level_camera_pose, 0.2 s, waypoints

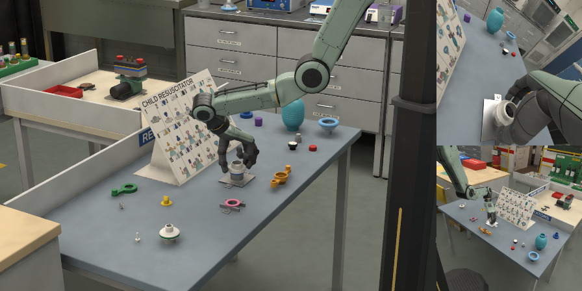R 40 939 2058, 0 100 0, 87 0 50, 61, tips 20 16 149, 30 96 150, 7 97 150, -13 49 74. Base. Camera 994, -1 39 92, 100 2 0
R510735764500600500587500550061t500500500i500500500m500500500r500500500 B500500500

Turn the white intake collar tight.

R510735764500600500529500596063t500498500i500501500m501501500r500500505
